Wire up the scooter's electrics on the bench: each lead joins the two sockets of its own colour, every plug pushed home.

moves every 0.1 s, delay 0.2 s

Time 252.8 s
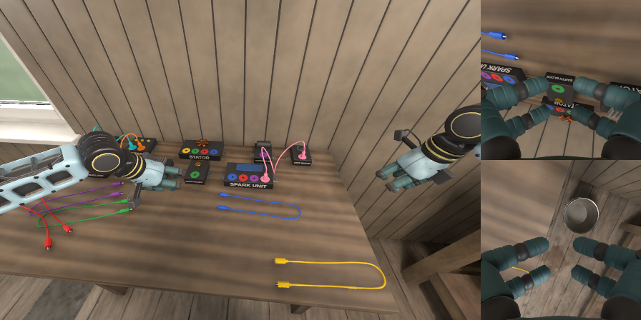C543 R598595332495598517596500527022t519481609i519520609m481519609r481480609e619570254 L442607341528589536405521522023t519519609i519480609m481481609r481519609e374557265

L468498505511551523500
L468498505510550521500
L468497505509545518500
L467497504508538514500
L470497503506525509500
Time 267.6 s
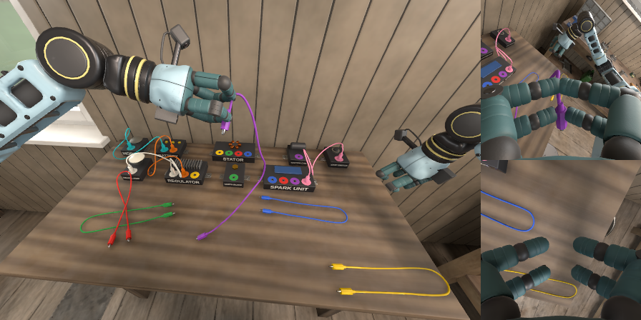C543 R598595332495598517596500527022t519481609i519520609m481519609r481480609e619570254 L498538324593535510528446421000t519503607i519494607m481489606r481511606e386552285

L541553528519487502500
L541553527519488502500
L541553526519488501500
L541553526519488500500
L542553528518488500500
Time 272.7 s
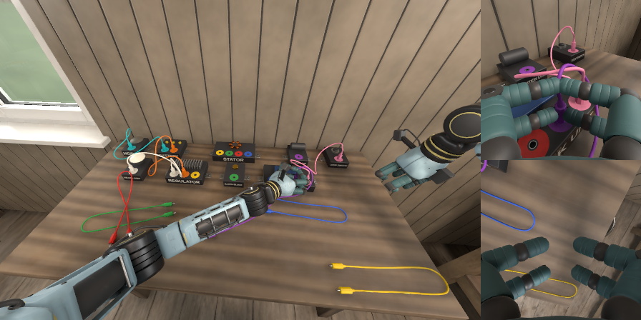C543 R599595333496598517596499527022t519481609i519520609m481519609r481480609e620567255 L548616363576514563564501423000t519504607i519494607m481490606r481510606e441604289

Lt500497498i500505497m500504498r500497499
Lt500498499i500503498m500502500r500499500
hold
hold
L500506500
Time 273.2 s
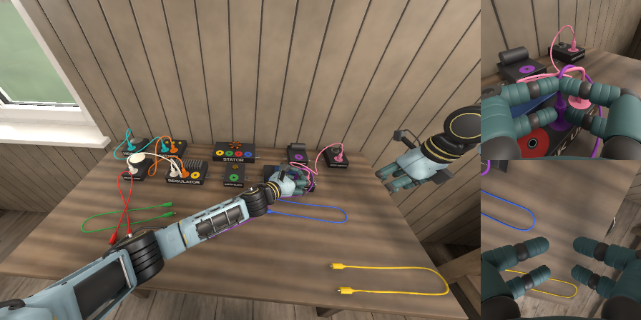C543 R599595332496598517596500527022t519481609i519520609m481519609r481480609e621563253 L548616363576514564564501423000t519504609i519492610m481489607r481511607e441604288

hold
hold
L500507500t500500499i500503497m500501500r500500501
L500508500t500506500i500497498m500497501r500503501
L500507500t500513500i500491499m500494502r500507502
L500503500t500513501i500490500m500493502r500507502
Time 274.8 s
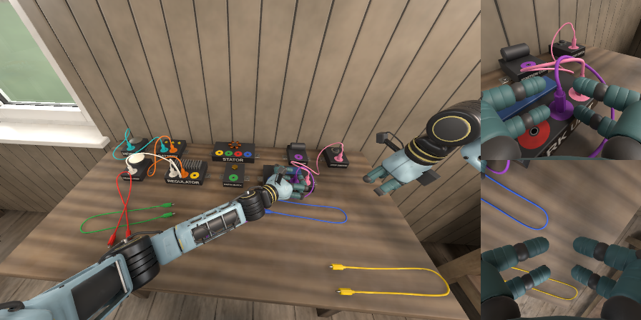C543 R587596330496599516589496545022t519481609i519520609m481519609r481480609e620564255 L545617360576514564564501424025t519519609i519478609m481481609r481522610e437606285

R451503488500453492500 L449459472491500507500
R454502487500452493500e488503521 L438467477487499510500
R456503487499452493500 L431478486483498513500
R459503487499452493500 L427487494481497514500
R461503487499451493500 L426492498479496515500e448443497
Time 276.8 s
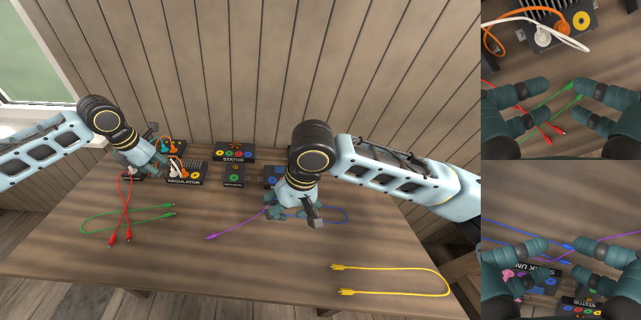C543 R525600314501600506404503473022t519481609i519520609m481519609r481480609e596561288 L430598347513597520590497456022t519519609i519481609m481481609r481519609e379557274

R468501500498451498500 L473497499
R467502501498451498500 L488498499
R464503502498452498500
R462505502498452498500
R459508501498453499500
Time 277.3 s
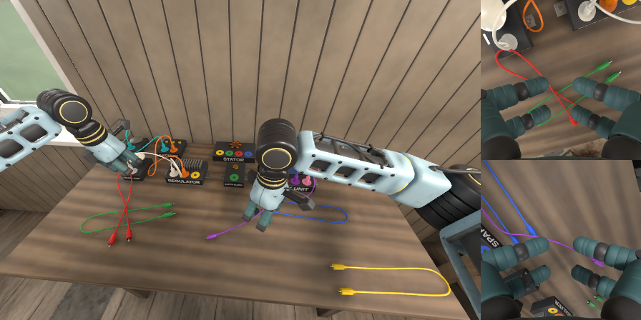C543 R511601314502600503448504414022t519481609i519520609m481519609r481480609e583560295 L412597347508598516591499459022t519519609i519481609m481481609r481519609e376556269

R456512501498455499500
R456518500498460499500
R457522499499466500500
R463522498499477501500
R471519498500488501500 L501499499
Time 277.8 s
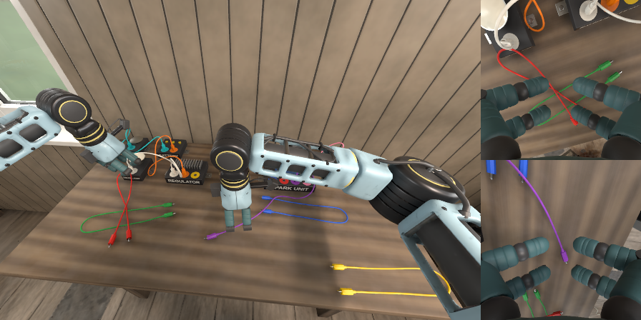C543 R493605315504600501515500401022t519481609i519520609m481519609r481480609e565560299 L411597347508598516591500459022t519519609i519481609m481481609r481519609e377556268

R482513498
R492507498
hold
hold
hold
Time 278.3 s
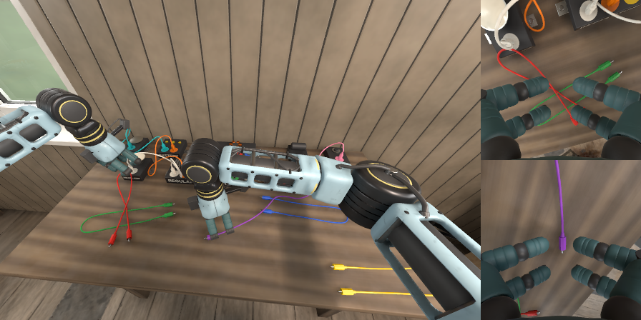C543 R481613314504600501535499406022t519481609i519520609m481519609r481480609e555563300 L411597347508598516591500459022t519519609i519481609m481481609r481519609e377556269

hold
hold
R502500499
hold
hold
hold
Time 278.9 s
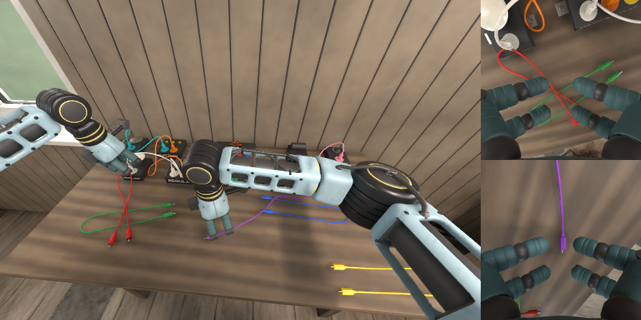C543 R481613314503600501535500406022t519481609i519520609m481519609r481480609e555563300 L411597347508598516591500459022t519519609i519481609m481481609r481519609e377556269

R501501499
R502510498500499500500e500500500
R503521498
R504528498
R504529498500499500500
R503520498
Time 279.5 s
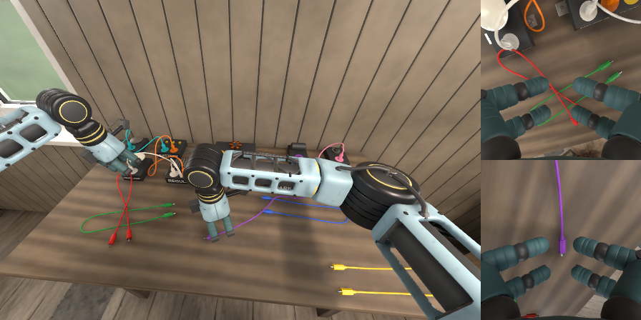C543 R482616314504600501535500406022t519481609i519520609m481519609r481480609e555564299 L411597347508598516591500459022t519519609i519481609m481481609r481519609e377556269

hold
hold
hold
hold
R501503499
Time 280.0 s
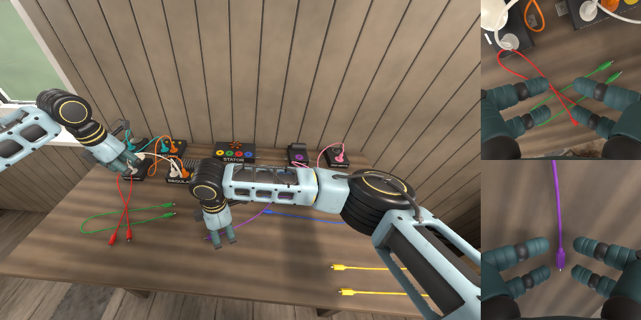C543 R483624314504600501536499407022t519481609i519520609m481519609r481480609e556567299 L411597347508598516591500459022t519519609i519481609m481481609r481519609e377556268

R500507499
R500514499501501501500
R500518499
R501520499
R501519499500501500500
R501515499
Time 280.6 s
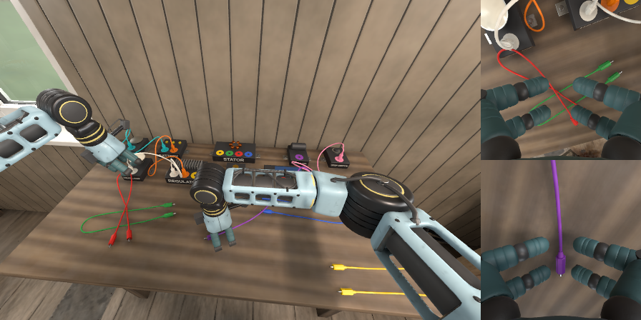C543 R482628314503600501535500407022t519481609i519520609m481519609r481480609e556569298 L411597347508598516591500459022t519519609i519481609m481481609r481519609e377556268

R501510499
R500505499
hold
hold
Rt500505500i500495500m500496501r500504501
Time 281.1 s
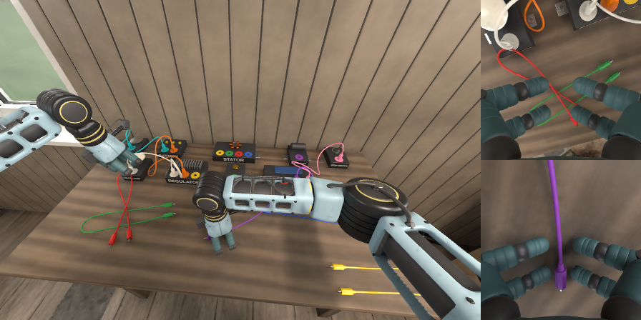C543 R482634314503600501535500406022t519481609i519520609m481519608r481481608e555572298 L411597347508598516591500459022t519519609i519481609m481481609r481519609e376556269

hold
Rt500505500
Rt500505501i500496501m500497502r500503502
Rt500504501i500496501m500497502r500503502
Rt500504501i500496501m500497502r500503502
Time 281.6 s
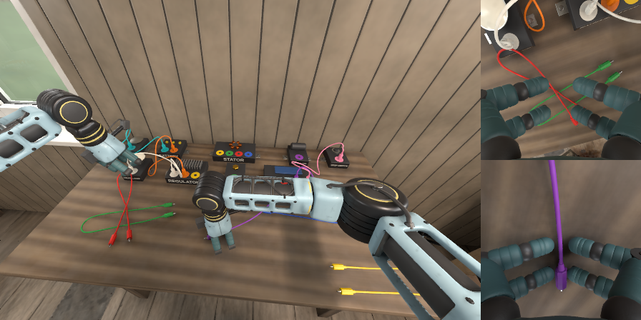C543 R482634314503600501535500406012t519486608i519515608m481515607r481485607e555572298 L411597347508598516591500459022t519519609i519481609m481481609r481519609e377556269

Rt500505500i500495500m500502501r500498501
Rt500505500i500495500m500502501r500498501
Rt500505500i500495500
Rt500501500i500498500
Rt500506495i500490493m500491495r500509495
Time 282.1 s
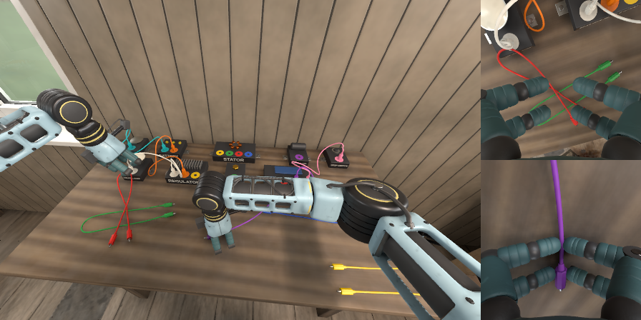C543 R482634314503600501535500406001t519493609i519510609m481513608r481486608e555572298 L411597347508598516591500459022t519519609i519481609m481481609r481519609e377556269

Rt500512489i500482483m500482486r500518486
Rt500516483i500477474m500477477r500523477
Rt500515485i500478476m500479479r500521479
Rt500513487i500480479m500479480r500521480
Rt500513488i500481480r500520481
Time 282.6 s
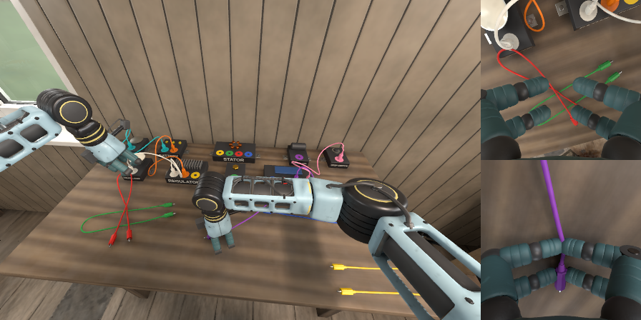C543 R482634314503600501535500406000t519496606i519506606m481511606r481489606e555572298 L411597347508598516591500459022t519519609i519481609m481481609r481519609e377556269

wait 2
R501494499
R501484499501501500500
R501472499502505501500m500480481
R502462498503512503500
R506455500505524505500
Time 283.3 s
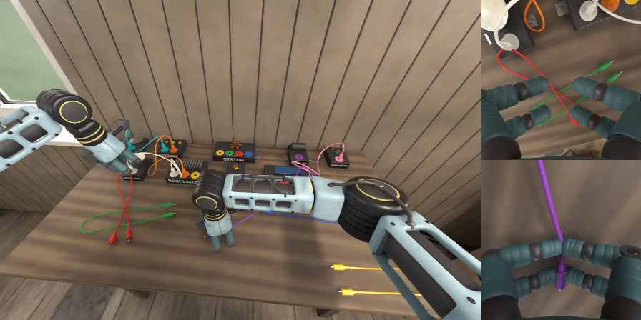C543 R482631314503600502534501406000t519496606i519506606m481510606r481489606e556571298 L411597347508598516591500459022t519519609i519481609m481481609r481519609e377556268

R510452503507534507500
R517457509508542509500
R522465514508545511500
R525477519508547513500e532496496
R526485522508547515500
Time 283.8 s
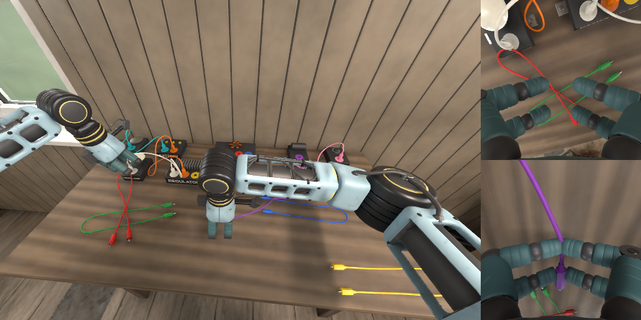C543 R486613316496599511491511401000t519496606i519506606m481511606r481489606e562566299 L411597347508598516591500459022t519519609i519481609m481481609r481519609e377556269

R525491524507547517500
R524494524506547519500
R523496524505547521500
R522496524504547523500
R520496524503547525500
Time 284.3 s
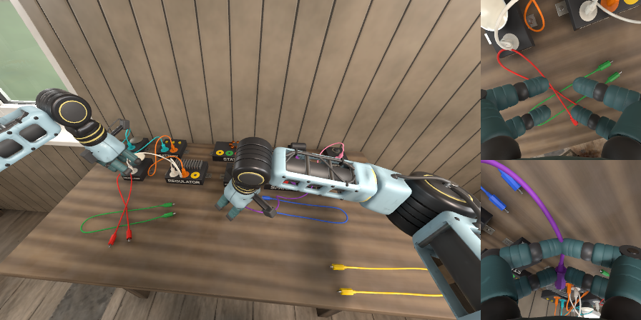C543 R496607326486595528426509433000t519496606i519506606m481511606r481489606e576566296 L411597347508598516591500459022t519519609i519481609m481481609r481519609e376556268

R519495525502546527500
R519495526501545529500
R519494527500544530500
R519492528500542532500
R519491529499541534500
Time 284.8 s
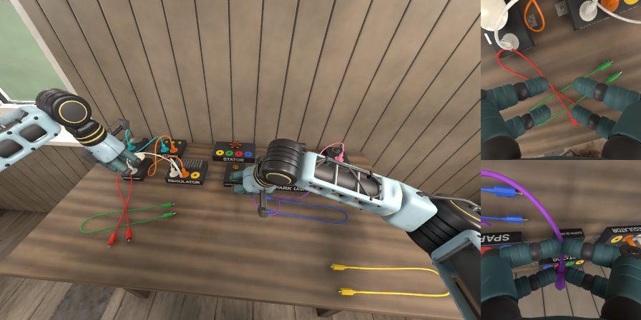C543 R504605338475586545403474496000t519496606i519506606m481511606r481489606e587574290 L411597347508598516591500459022t519519609i519481609m481481609r481519609e376556268

R520490529498540535500
R521490530497539537500
R523489531496537538500e510517483
R524488531496535539500
R526486532495533541500
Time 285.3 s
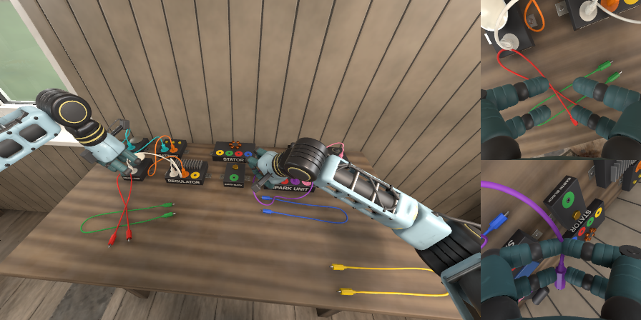C543 R511601352466573560443434548000t519496606i519506606m481511606r481489606e593582283 L411597347508598516591500459022t519519609i519481609m481481609r481519609e376556268

R527486532494531542500
R530486533494529543500
R532487533493528543500
R534487533493526544500
R536488534492524544500
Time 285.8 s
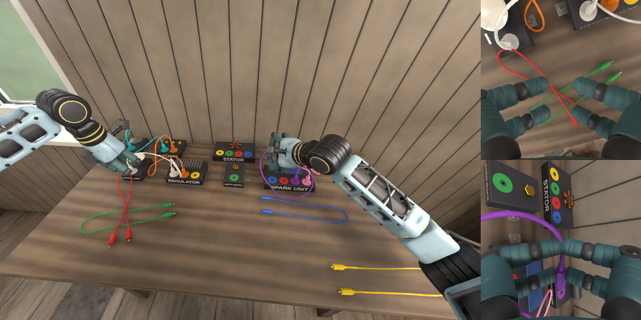C543 R522595367458555572517427566000t519496606i519506606m481511606r481489606e595590276 L411597347508598516591500459022t519519609i519481609m481481609r481519609e376556268

R538490535492521545500
R540495537492518544500
R541505537493516544500e489510499
R542516537494514541500
R538529533498509531500
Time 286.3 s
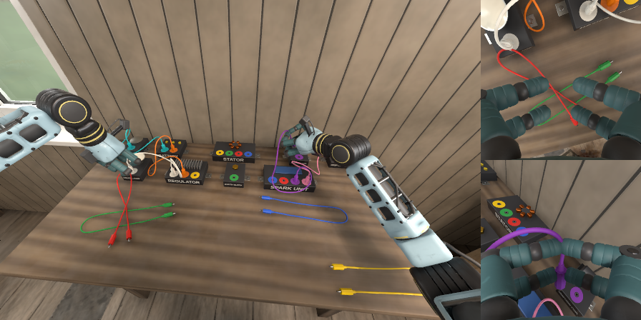C543 R538590383452536580575469559000t519496606i519506606m481511606r481489606e592597272 L411597347508598516591500459022t519519609i519481609m481481609r481519609e376556268

R532538528502505520500
R523537520
R514530513503502504500
R506517506
R503508502
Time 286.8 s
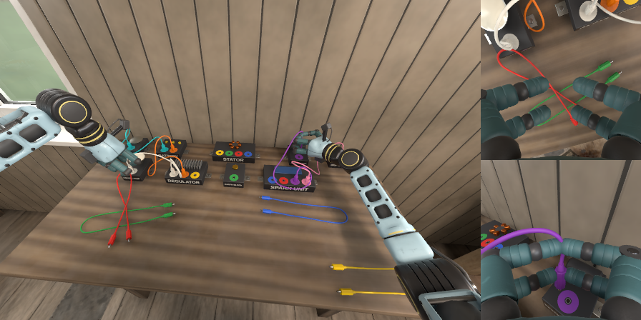C543 R552603396450519584586501551000t519496606i519506606m481511606r481489606e586600273 L411597347508598516591500459022t519519609i519481609m481481609r481519609e376556268

hold
R500500499
hold
hold
hold
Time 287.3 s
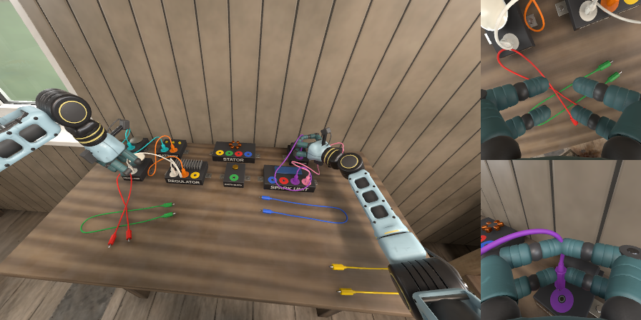C543 R553606398451518585587500550000t519496606i519506606m481511606r481489606e584600274 L411597347508598516591500459022t519519609i519481609m481481609r481519609e376556268

R501502498500500499500
R502506498
R502509498501499498500
R502510498
R502509498
R501509499
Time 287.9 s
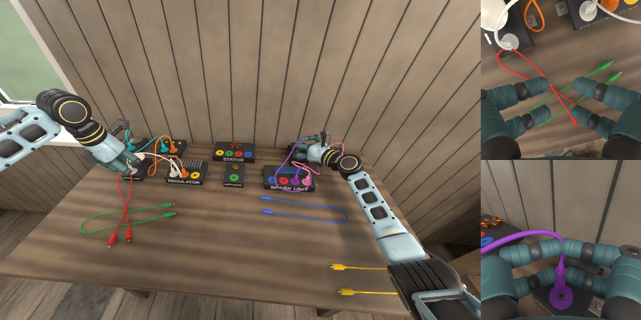C543 R553609397451519585586499551000t519496606i519506606m481511606r481489606e584601274 L411597347508598516591500459022t519519609i519481609m481481609r481519609e376556268

R501507500
R500506500
R500504500
R500504500
R500503499
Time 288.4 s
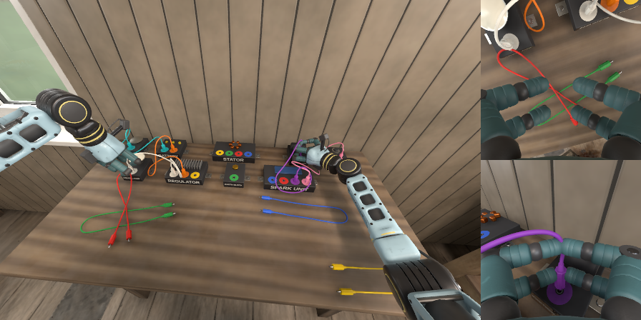C543 R554612397450518585586498551000t519496606i519506606m481511606r481489606e582602274 L411597347508598516591500459022t519519609i519481609m481481609r481519609e376556268

R500504498
R501506497
R502507495
R502509495
R502510495
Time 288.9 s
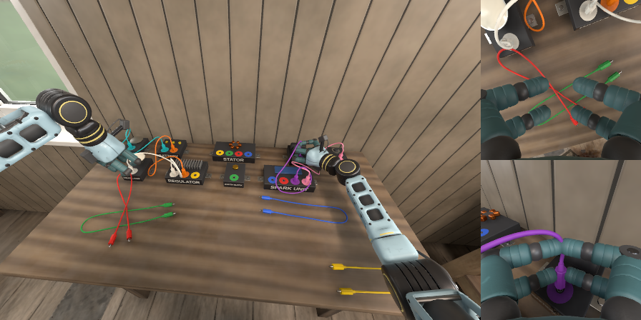C543 R554613398450518585586498551000t519496606i519506606m481511606r481489606e581602274 L411597347508598516591500459022t519519609i519481609m481481609r481519609e376556269

R502512495
R502513496
R502515496
R502516497
R502515498499500500500r500520480
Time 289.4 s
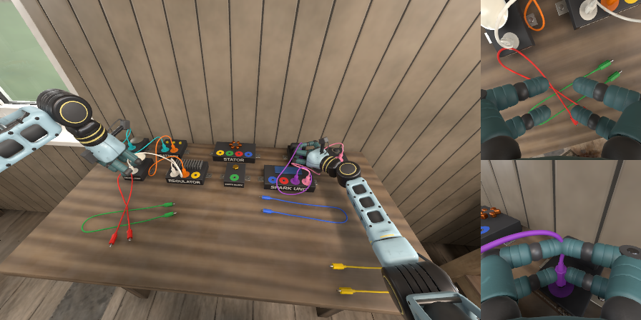C543 R554614397450518585586497551000t519496606i519506606m481511606r481489606e582603274 L411597347508598517591500459022t519519609i519481609m481481609r481519609e377556270

R501511499m500479480
hold
hold
R501507499t500510493i500483486m500482485r500518486
R500503499t500496507i500498504m500495503r500505503
R500500499t500477515i500519514m500519516r500481516
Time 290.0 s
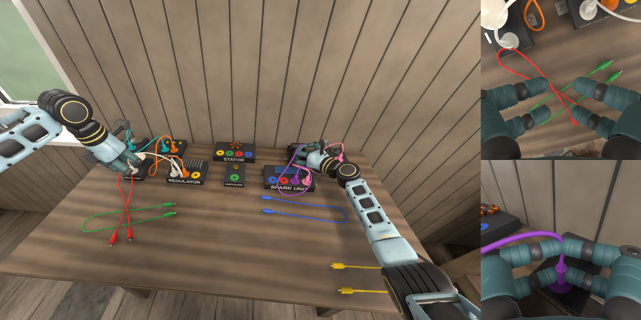C543 R555616397451519585586497551000t519496606i519506606m481510606r481490606e582603274 L411597347508598517591500459022t519519609i519481609m481481609r481519609e377556270

R500499499t500468515i500530514m500528516r500472516
R499498500t500466510i500538512m500533513r500468513
R500495498501500500500t500480505i500524507m500521506r500479506
R502495495t500492502i500511503m500514503r500492502
R504497495m500514502r500499500
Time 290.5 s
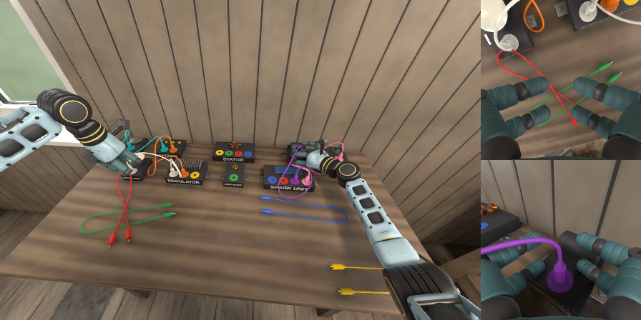C543 R554616396450520585586498551047t519467622i519530621m481529621r481468622e582603272 L411597347508598516591500459022t519519609i519481609m481481609r481519609e376556268

R505499494t500501500i500499500m500513501
R506499492m500512501
R506499491t500501500m500511501
R506498490m500507500
R505499490m500497500
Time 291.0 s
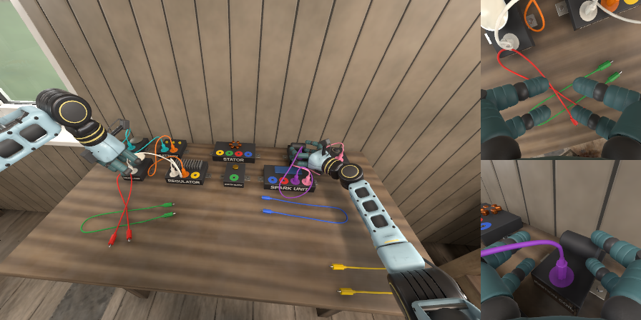C543 R555615394451519585586498551065t519459624i519541624m481541624r481460624e584604270 L411597347508598516591500459022t519519609i519481609m481481609r481519609e376556269

R505498490m500494499
R505498491
R505499491
R504499491m500498500
R504499491
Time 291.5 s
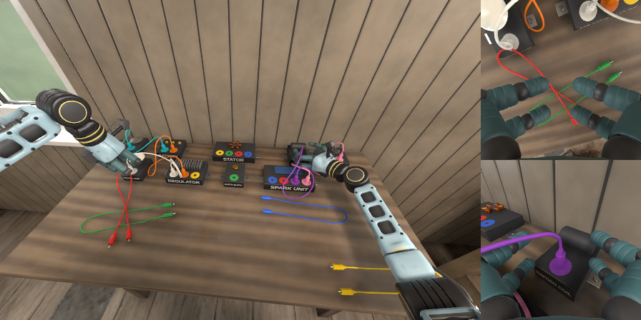C543 R557615390451519585586497551064t519460624i519540624m481542624r481460624e586605267 L411597347508598516591500459022t519519609i519481609m481481609r481519609e376556268

R505498491
R505497492
R505497491
R505497490
hold
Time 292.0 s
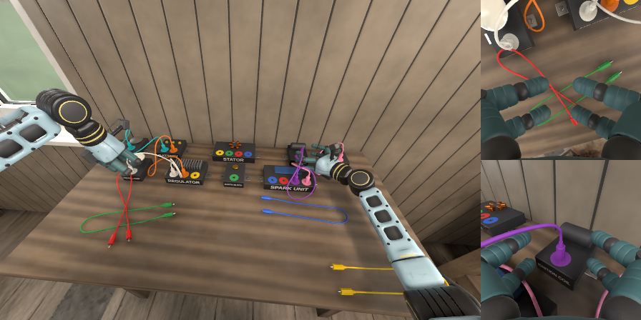C543 R559614387451519585586497551064t519460624i519540624m481540624r481460624e589606263 L411597347508598516591500459022t519519609i519481609m481481609r481519609e376556268

hold
hold
hold
R503494494t500512488i500486487m500486487r500514487 L499503491499499500500
R506487488t500513487 L497507481499497501500
R511474480499500499500t500511488i500488488m500488488r500512488e524490486 L494514466496490501500
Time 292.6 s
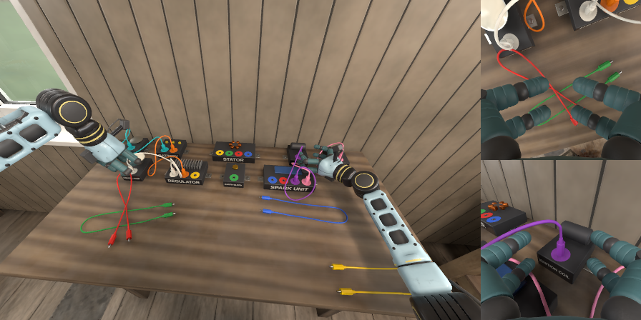C543 R561613385451519585586497551064t519460624i519540624m481540624r481460624e590606261 L411597347508598516591500459022t519519609i519481609m481481609r481519609e376556268

R513462476496499497500t500508494i500492493m500492493r500508493 L491520454494482501500
R514454474487499493500t500509497i500493496m500492496r500508496 L488527446491473502500
R515454474477501490500t500502499i500497499m500497499r500503499 L486535443490468502500
R519462472469503487500t500510494i500486492m500486492r500514492 L487543449491469502500
R524472469465505485500t500504498i500494497m500494497r500506497 L490548459494475501500
